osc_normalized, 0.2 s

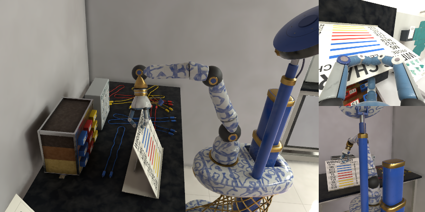R 520 60 254, -4 47 -88, 65 68 33, 1, tips 0 -7 132, 4 2 132, -12 6 132. Base. Camera 648 1104 990, -16 -85 -50, -99 14 7

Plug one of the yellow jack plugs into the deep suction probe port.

[-0.181, 0.036, 0.080, 0.000, 0.000, 0.000, 1.00, 0.000, 0.008, -0.009, -0.012, -0.005, -0.019, 0.012, -0.007, -0.013, 0.000, 0.000, 0.000]
